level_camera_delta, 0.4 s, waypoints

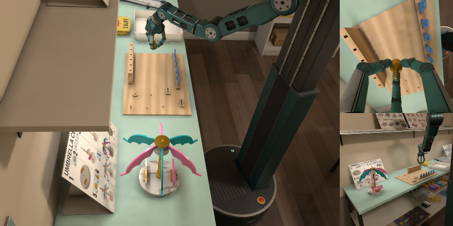R -9 1014 1457, 0 100 0, 68 0 -73, 22, tips 0 -20 152, 17 10 152, -16 9 152. Base. Camera 1183, 5 72 69, 100 -7 0

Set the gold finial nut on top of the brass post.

R449475377500481500485t500508496i491493495m510493494 B500500500
